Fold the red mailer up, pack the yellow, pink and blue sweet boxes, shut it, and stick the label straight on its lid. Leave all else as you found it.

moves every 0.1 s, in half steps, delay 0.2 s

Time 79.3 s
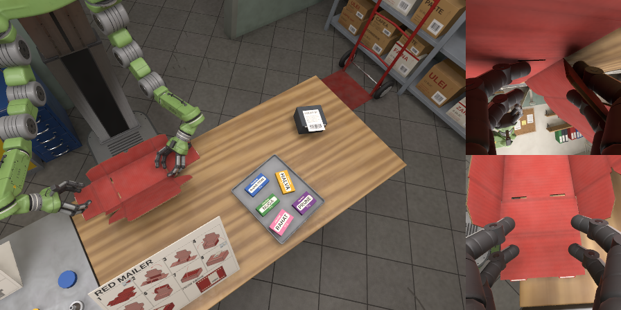C562 R370771340562569538551501414060t518462646i518538646m482538647r482462646e315730392 L443781379455555430578487439044t519539647i518479643m482468646r482537647e418761477

R520514491
Lt500495500i500490504m500501500r500500499
R502500501498502499500 Lt500493500i500492504m500503500r500498500
Lm500505500r500497500
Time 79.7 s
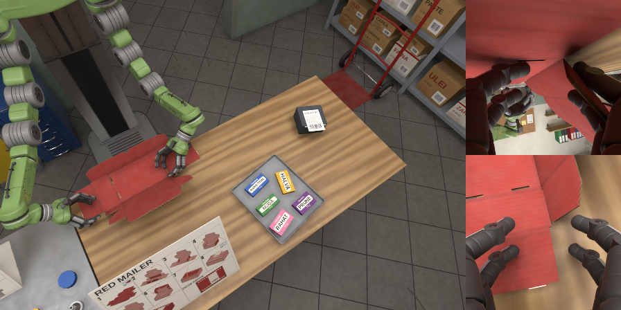C562 R378779332566569529540501408060t518462646i518538646m482538647r482462646e318734389 L443781379455555430578487439045t519539646i518478642m482467646r482538647e418761477

Lm500503500r500498500
R500500500 Lt499494500i500490504m500500499r500501500
Lt499495500m500498500r500502500
R495498516500492500500 Lt499496500i500489504m500497501r500503500
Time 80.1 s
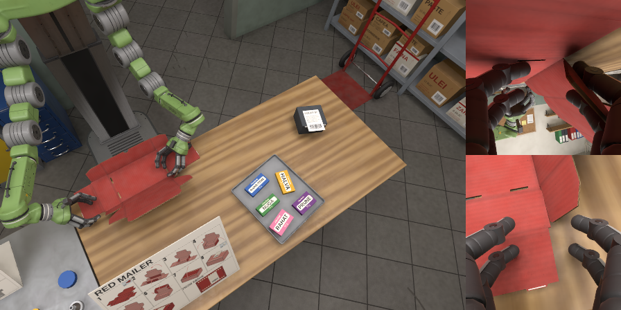C562 R378779332566569528539500408060t518462646i518538646m482538647r482462646e318734389 L443781379455555430578487439044t519539647i518478643m482470646r482536647e418761477

R480494549500478500500 Li500488504m500497501r500504500
R482492572500472500500
R501494575500476500500 Lt500496500
R533498570502484501500 Lm500499500
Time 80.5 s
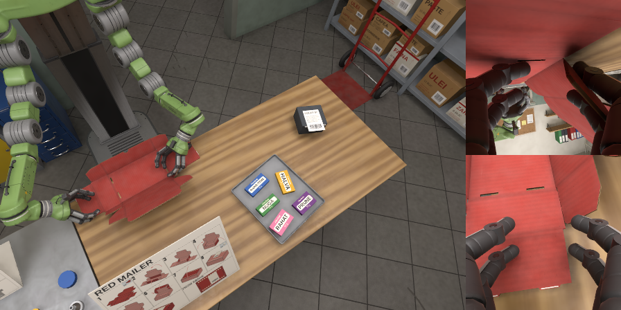C562 R375778339563569534548499412060t518462646i518538646m482538647r482462646e317735391 L443781379455555430578487439045t519539647i518478643m482467647r482537647e418761477

R563500565
R579502561502496501500
R583502559
R573506550 Lr500501500
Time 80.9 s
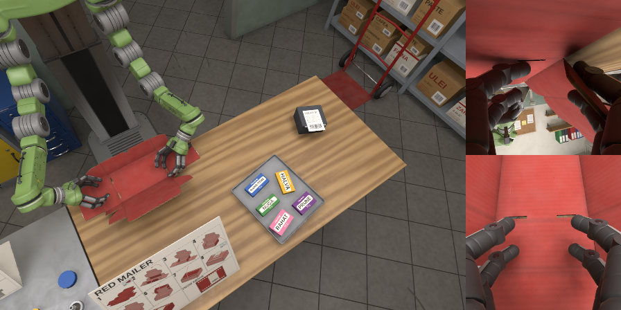C562 R384778354559570540556500417060t518462646i518538646m482538647r482462646e320738400 L443781379455555430578487439045t519539647i518479643m482467647r482538647e418761477

R547516533 Lm500501500
R525524516
R510532507
R503528502 L498520503
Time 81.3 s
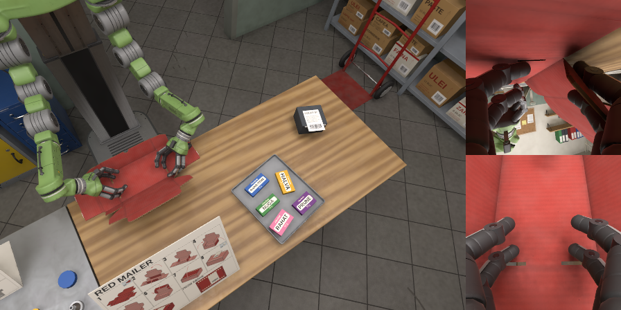C562 R397780363559570541557500418060t518462646i518538646m482538647r482462646e326741406 L443781379454555430578487439045t519539647i518478643m482467647r482538647e418761477

L499508502500500500500m500499500
Rr500502501 L506496502r500502500
L516490508
Rm500503501 L528488516
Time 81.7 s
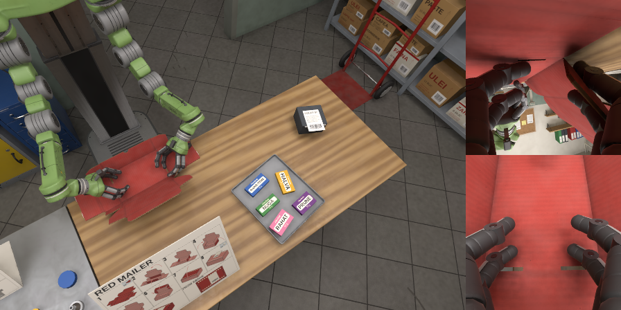C562 R398782363559570541557500418060t518462646i518538646m482536646r482460646e327742406 L443781379455555430578487439045t519539647i518478644m482467647r482538647e418761477

Rm500504501r500504501 L540492523t499498499
Rm500505502r500505502 L546496528i500498500m500499500
L549500532r500502500
Rm500505502r500505502 L551500531t500498500i500501500m500501500r500501500
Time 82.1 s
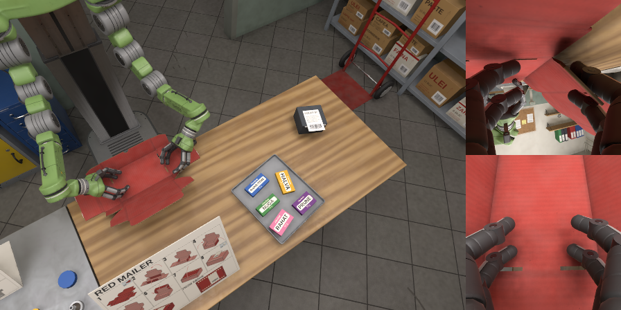C562 R398782363559570541557500418060t518462646i518538646m482536646r482460646e327742406 L450779383455555430578486439053t519536647i518467647m482466647r482539647e421760477

R499524504 L553500532t500500501i500498500m500498500r500497500
Rm500506501r500505501 L553502525502500504500r500496500
L551506507505498510500t500501500r500497500
Rr500506501 L548506486507496519500
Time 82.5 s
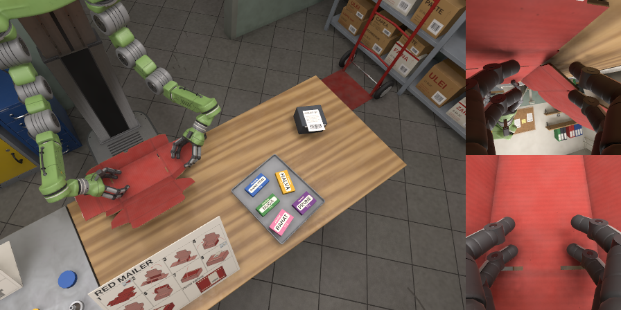C562 R398781363559570541557500418060t518462646i518538646m482536647r482460647e327742406 L462779391454555430578488439054t518536647i518465647m482465647r482537647e429755479

Rm500507501 L543508464509492527500
L532508461508492524500
L515504477
Rm500508501r500507501 L503502492503498502500
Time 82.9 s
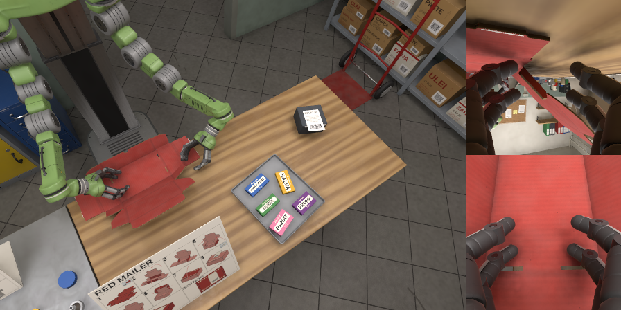C562 R398781363559570541557500418060t518462646i518538646m482536647r482460647e327742406 L470780386448550431581503441055t518536647i518465647m482464647r482536647e438747474

Rm500509501
Rr500508501
Rm500509501
hold
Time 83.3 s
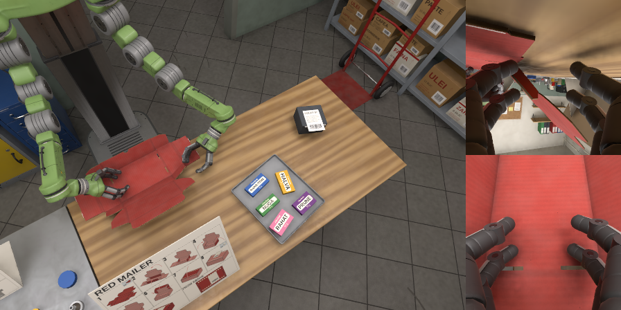C562 R398781363559570541557500418060t518462646i518538646m482537647r482461647e327742406 L471780385447550431581506442055t518536647i518465647m482464647r482536647e442742471

Rm500509501 L503502499
hold
Rm500510500
Rr500508500
Rm500510501
Lt500502500i500497500m500497500r500502500
Rm500509501 L498500499500502500500
Rr500508500 L496500499m500498500
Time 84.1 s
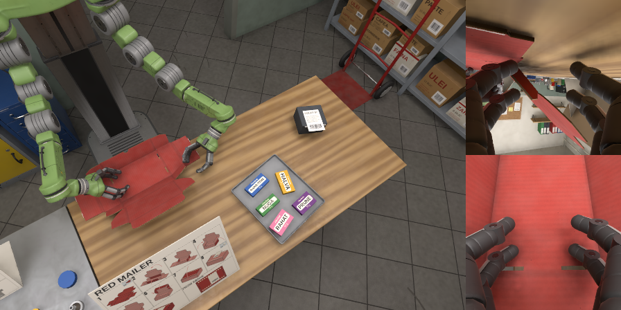C562 R398781363559570541557500418060t518462646i518538646m482538646r482461647e327742406 L472780385447550431581506442055t518536647i518465647m482464647r482536647e442742471

L496502499498504499500t500503500i500496500m500497500r500503500
L496502499t500502500i500498500m500498500r500502500
L496502499499504502500t500505500i500495500m500495500r500505500
Rm500510502r500509501 L493502500499504502500t500502500i500498500m500498500r500502500
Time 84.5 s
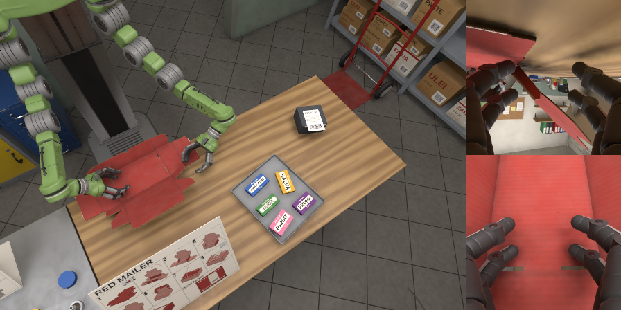C562 R398781363559570541557500418060t518462646i518538646m482538646r482461646e327742406 L471780385446550432580505440062t518539647i518461647m482461647r482539647e442742471

L496500499500504500500t500505500i500495500m500495500r500505500
L496500499500504500500t500502500i500498500m500498500r500502500
L496500499t500505500i500494500m500494500r500506500
L494504501500504500500t500502500i500498500m500498500r500502500
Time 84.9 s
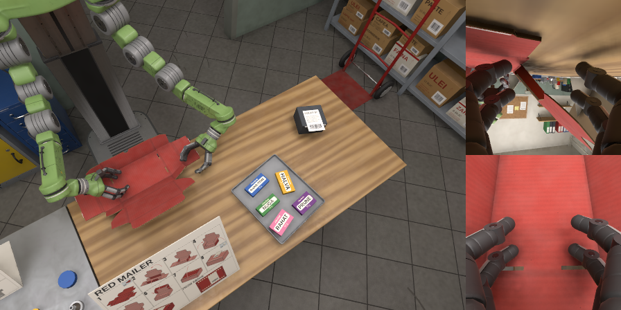C562 R398781363559570541557500418060t518462646i518538646m482538647r482461647e327742406 L470780385444549433578505438071t518544647i518457647m482457647r482543647e442741471

L496502499498504499500t500505500i500494500m500494500r500506500
Rm500510501r500510500 L492500497498504499500t500504500
L474502485
L454502472
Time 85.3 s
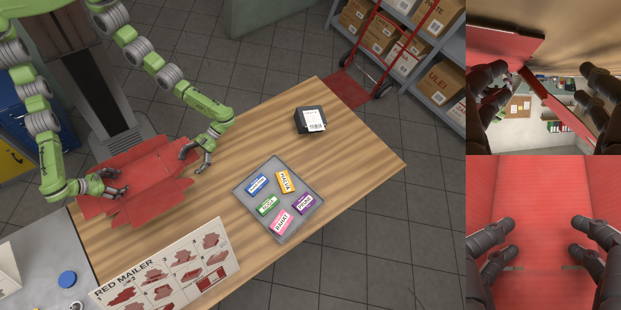C562 R398781363559570541557500418060t518462646i518538646m482538647r482461647e327742406 L468780386443549434577504436079t518548647i518452647m482453647r482547647e442741471

L444502466
L444500466
L447500468499500502500
L452502471t500499500i500502500m500501500r500499500
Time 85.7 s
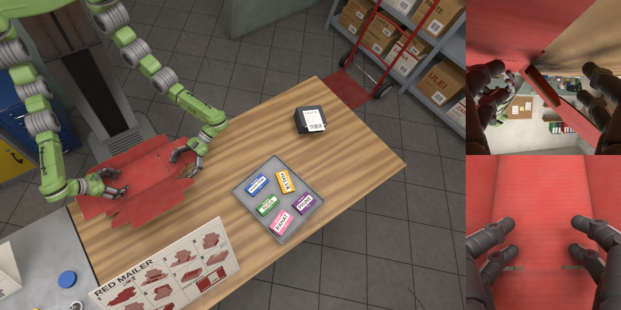C562 R398781363559570541557500418060t518462646i518538646m482538647r482461647e327742406 L458780380442549435576504436083t518550647i518450647m482450647r482550647e436746470

Rr500510499 L458502477
L462502485t500496500m500502500r500498500
Rm500511500 L472502496i500504500m500504500r500496500
L481502504t500488499i500517499m500518499r500482499
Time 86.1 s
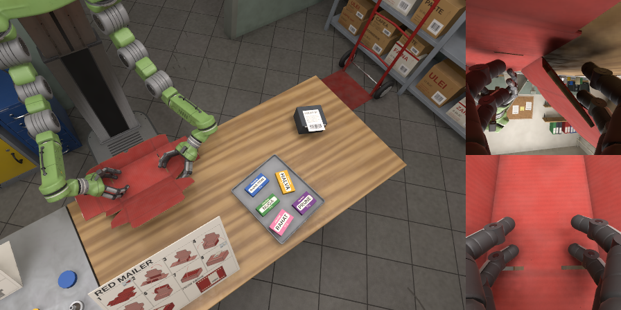C562 R398781363559570541557500418060t518462646i518538646m482538647r482461647e327742406 L448780375442548434576504436081t518549647i518451647m482451647r482549647e430750468

L490500508t500477497i500533495m500534495r500466495
Rm500510501r500510500 L493502510t500465491i500548484m500549484r500450484
L493502510501500498500t500504501i500493501m500493501r500504501
Rr500511500 L493504510t500509503i500485505m500484505r500513504
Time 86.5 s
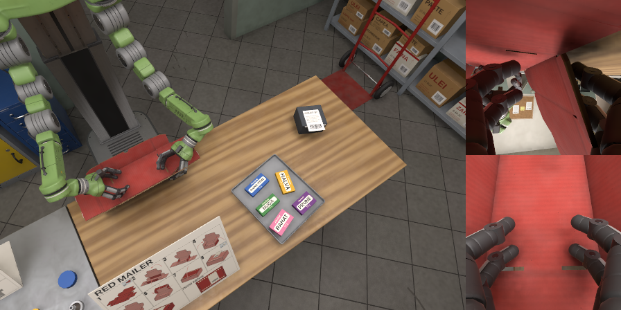C562 R398781363559570541557500418060t518462646i518538646m482538646r482461646e327742406 L444780376442548434577504436039t518530645i518475644m482475644r482529645e426753470

L491504511500498493500t500520504i500473507m500472507r500531506
L495502508499496487500t500501501i500494501m500494501r500506501
L492496509496496481500t500501500i500496500m500496500r500503499
L492488509493498474500i500498500r500498499
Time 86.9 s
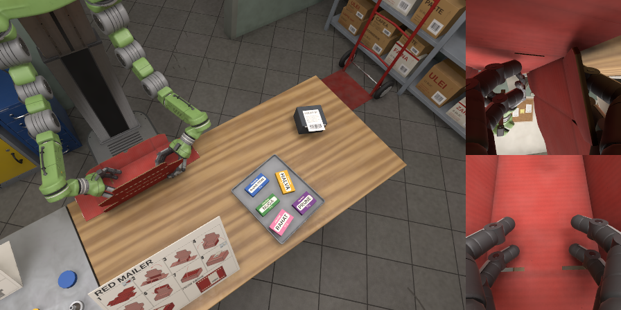C562 R398781363559570541557500418060t518462646i518538646m482539646r482462646e327742406 L443781378445551434577501437054t518537647i518466647m482466647r482538647e423756473

L494490506494500480500m500498500
Rm500509502r500509501 Lr500497500
L501510498
L501522498r500496500
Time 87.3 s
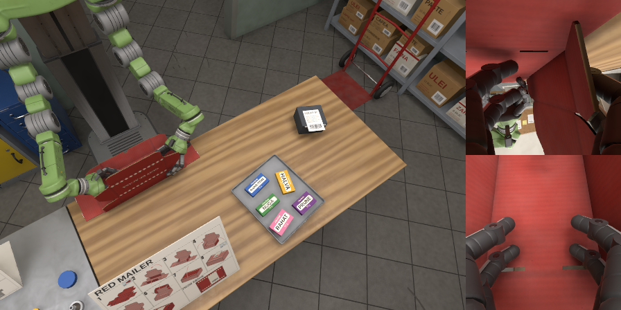C562 R398781363559570541557500418060t518462646i518538646m482539646r482463646e327742406 L442779380454556431578487438056t518537647i518464647m482465646r482539647e418760476

L500528500501500498500r500496500
L500534500501500498500
Rr500507500 L500536500r500496500
hold
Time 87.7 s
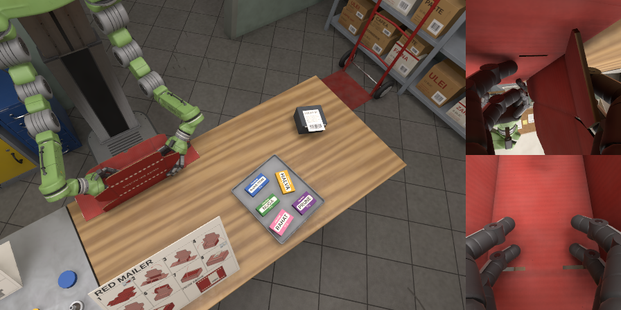C562 R398781363559570540557500418060t518462646i518538646m482539647r482464647e327742406 L442780380454555430578487438056t518536647i518464646m482465646r482538647e418761476

Rm500506500r500505500 Li500499502r500495499
Rr500504500
R503522499m500505500
R500508500r500503500 Li500498503
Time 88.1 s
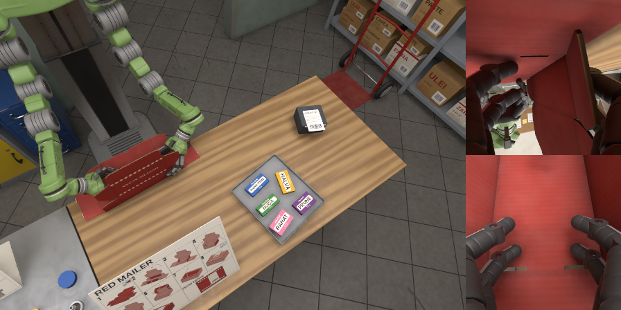C562 R398781363559570540557499418060t518462646i518538646m482541647r482465647e327742406 L442780380453555430578488438055t518536647i518465645m482465646r482536646e418761476

R494490498502498501500m500504500
R474482481m500502500r500500501
R452482464m500497499r500496500
R434492452m500495499r500495500 Lr500498500
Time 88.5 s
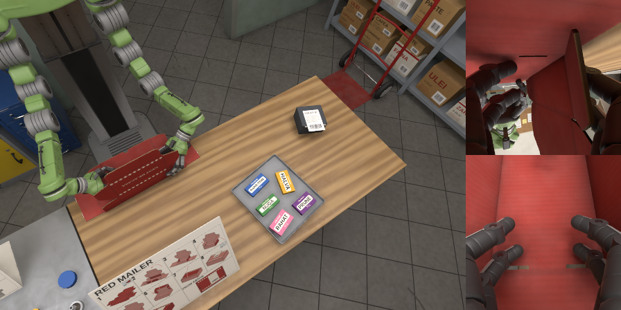C562 R396780363559570541557500418060t518462646i518538646m482544647r482467647e326742406 L442780379453555431578489438056t518536647i518463646m482465646r482535646e419760476

R425500446500498500500m500495499
R425502444m500497500e470484461 Li500500503e490510508
R429502444500500500500
R451500439500508500500 Lr500498500
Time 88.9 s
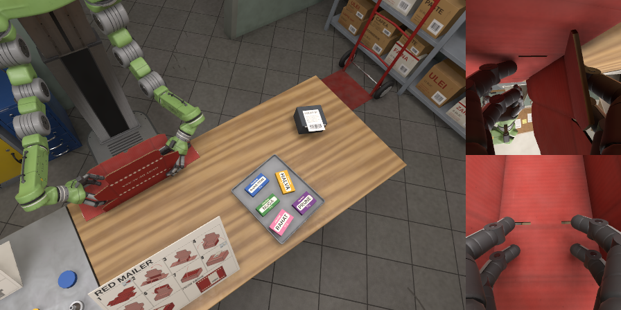C562 R381778353559569542558500418060t518462646i518538646m482540646r482463647e321737400 L442780379453555431578489438056t518536647i518463646m482465646r482535646e419760476

R482502436500516500500m500499500
R515504433499524502500 Lr500499500
R538504434499528502500
R546504466499520502500
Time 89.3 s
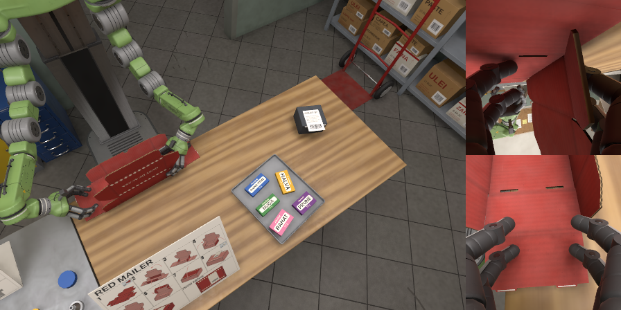C562 R374778338563569536549500413060t518462646i518538646m482538646r482462647e317733390 L442780379453555431578489438056t518536647i518464647m482465646r482535646e419760476

R546502503
R544502524
R539500528 Lr500499500
R512502529500494500500 Li500500502
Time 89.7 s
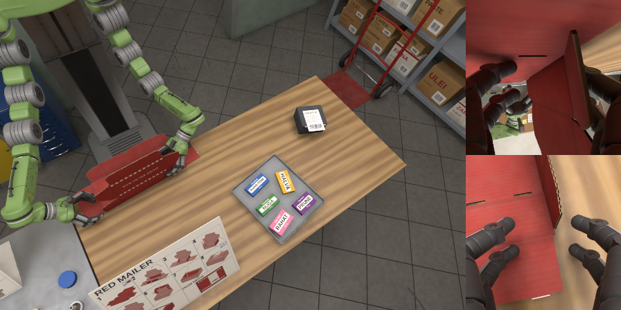C562 R382779335565569530542500409060t518462646i518538646m482538646r482462647e320733389 L442780379453555431578489438056t518536647i518464647m482465646r482536647e419760476

R486502532500486500500
R476502537500482500500
R483502541500480500500
R497502546500482500500 Lr500499500
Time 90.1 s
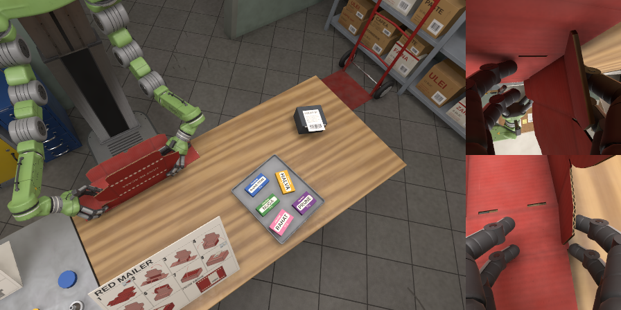C562 R382779342563570534547500412061t518462646i518539646m482538646r482462647e321736393 L442780379453555431578489438056t518536647i518464647m482465646r482536647e419760476

R511502545502486501500i500497500e504512524 Li500500502r500501500
R528504545503492499500e510516525
R545504541e515514524
R553502539502498501500e520512525
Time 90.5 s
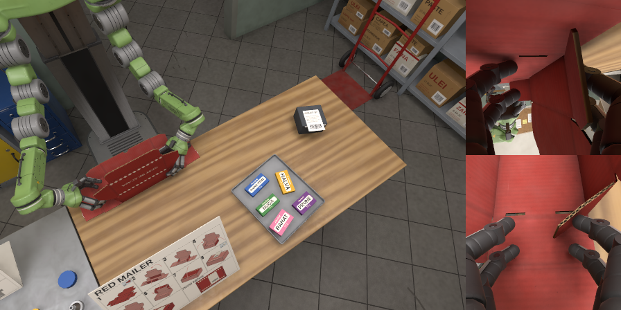C562 R382779352559570540557499418061t518462646i518539646m482538646r482462647e320738398 L442780379453555431578489438056t518536647i518464646m482465646r482536647e419760476

R556502539i500498500e522512521
R560502537500498500500e523514520 Lr500499500e490514508
R555502533
R507502500i500500501
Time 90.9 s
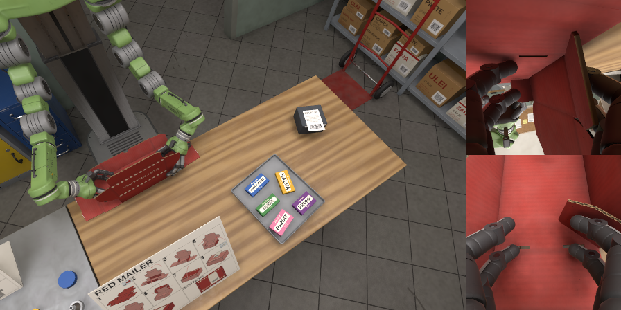C562 R393779361559570541557500418059t518462646i518537646m482538646r482462647e324741404 L442780379453555431578489438056t518536647i518464646m482465646r482538647e419760476

R454502465i500501501 Lr500497499
R425502444
R418502442i500502500 Lr500496499
R417502448
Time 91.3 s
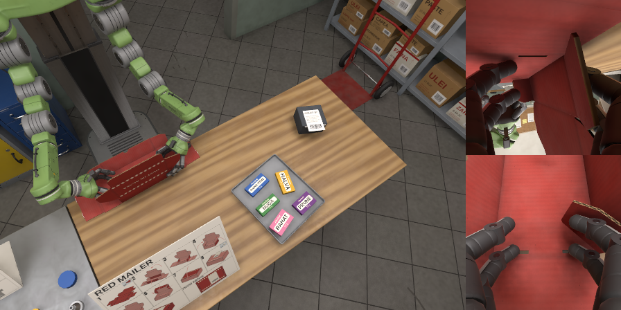C562 R391779359559569541558500418058t518462646i518536647m482538646r482462647e325741404 L442780379453555431578489438056t518536647i518463646m482465646r482538647e419760476

R419502456 Lr500496500
R422502477 Li500501502
R426502504
R434506538e465518546 Lr500496500
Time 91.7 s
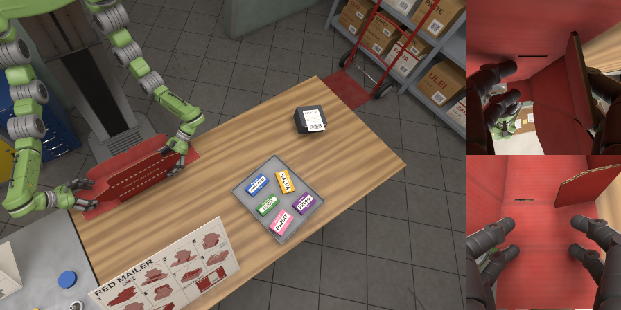C562 R372779349559569542558500418060t518462646i518538647m482538646r482462647e318737397 L442780379453555431578489438056t518536647i518463646m482465646r482537646e419760476

R447506563 Le489518510
R483504558
R521502540
R541502529
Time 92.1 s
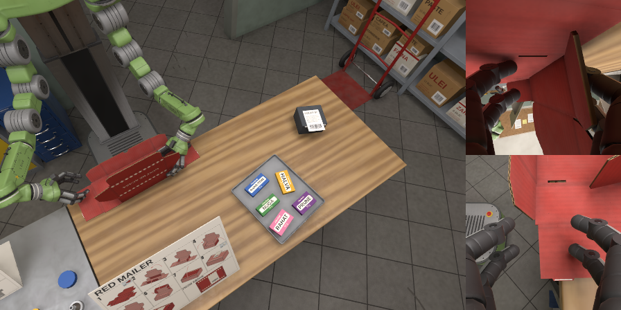C562 R359780358559570541557499418060t518462646i518538647m482538646r482462647e310739406 L442780379453555431578489438056t518536647i518464646m482465646r482536647e419759476

R541504525
R528502516
hold
Lr500497499
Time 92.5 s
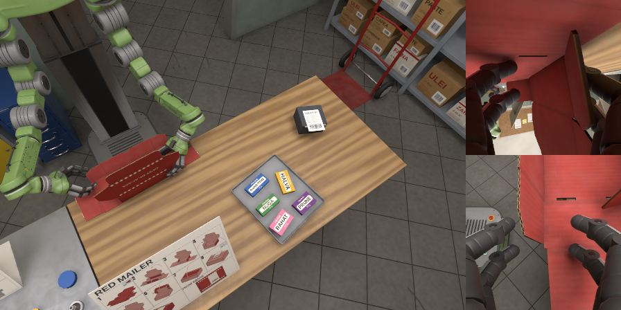C562 R366780364559570541558500418060t518462646i518538647m482538646r482462647e311742412 L442780379453555431578489438056t518536647i518464646m482465646r482536647e419760476

hold
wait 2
R504502498
R505504496 Lr500498500
hold
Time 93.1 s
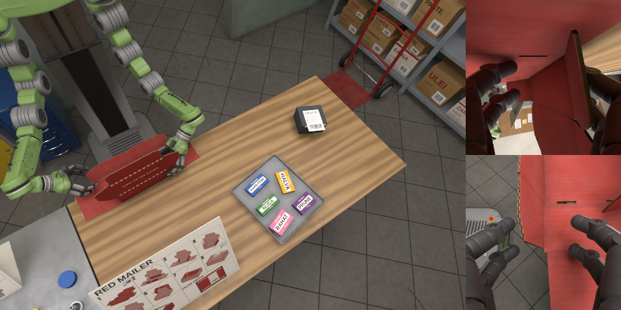C562 R367779364559569542558500419060t518462646i518538647m482538646r482462647e312742413 L442780379453555431578489438056t518536647i518464646m482465646r482535646e419760476

hold
hold
R514502478
R528502461
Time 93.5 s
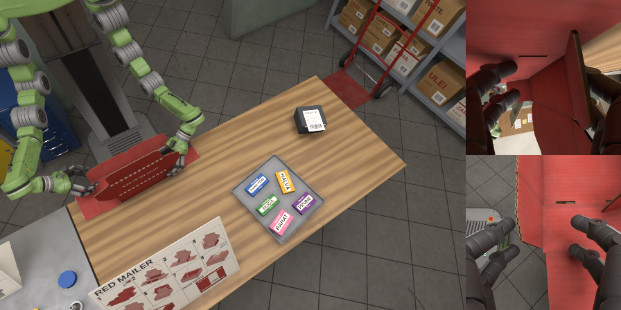C562 R367780364559569542558500419060t518462646i518538647m482538646r482462647e312742412 L442780379453555431578489438056t518536647i518464646m482465646r482536647e419760476

R538500456
R543502464
R548502474
R553502485
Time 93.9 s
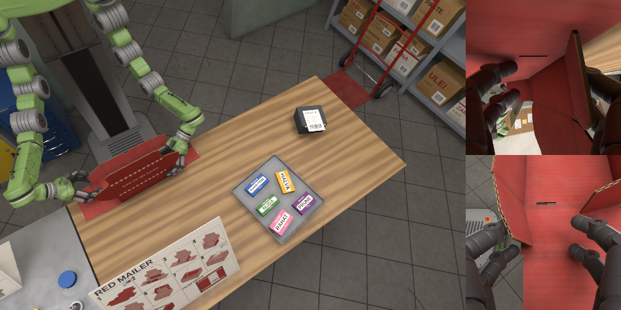C562 R373780357559569542558500419061t518461646i518538647m482538646r482462647e315740405 L442780379453555431578489438056t518536647i518464646m482465646r482536647e419760476

R557500501t501502501
R557500516
R560500529t501502501
R563500539t500502500
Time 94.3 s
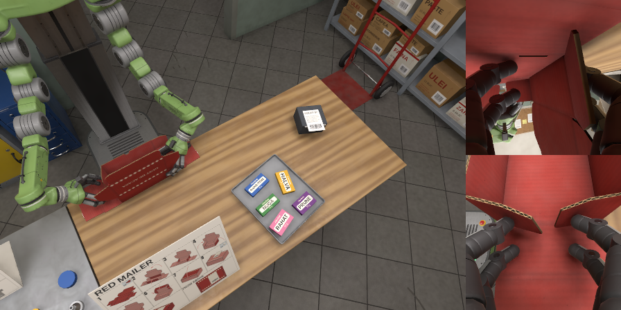C562 R384779355558569542558500419060t518461647i518538647m482538646r482462647e321739401 L442780379453555431578489438056t518536647i518464646m482465646r482536647e419760476

R563500543e522522529 Le490512508
R549500534
R498502496t500500499i500500499
R444498454t500499499
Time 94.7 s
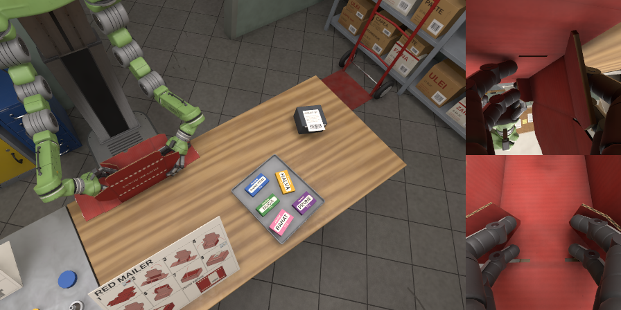C562 R396779364559570542558500419058t519464647i518538647m482538646r482462647e326741405 L442780379453555431578489438056t518536647i518464646m482465646r482536647e419760476

R416496435i500501499
R413490439t500499500i500501500m500499500r500501500
R422470459498498499500i500500501
R432456477497496498500
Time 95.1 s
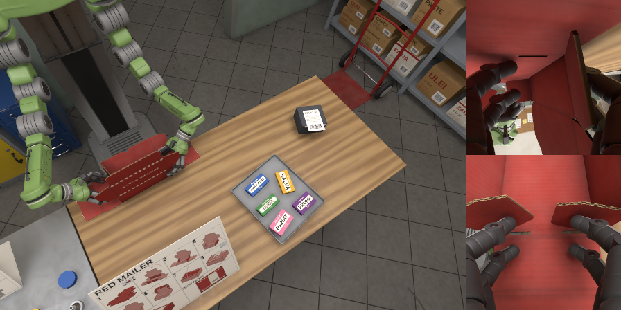C562 R384778355559569542558500418059t519463646i518538646m482538646r482462647e322739402 L442780379453555431578489438056t518536647i518464646m482465646r482536647e419760476

R447466489490490493500
R463486498482484488500i500499500
R474500500478480483500
R475506498476476482500
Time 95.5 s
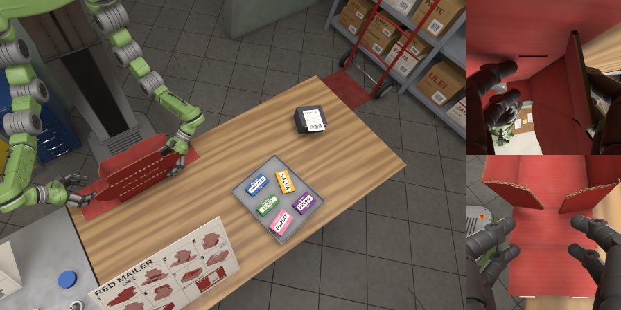C562 R370771351560569541562492422059t519463646i518538647m482538646r482463647e316733399 L442780379453555431578489438056t518536647i518464646m482465646r482536647e419760476

R475508498476476482500e485524505 Le490512508
R477508499476478482500
R477508499477478480500
R477508499479476481500
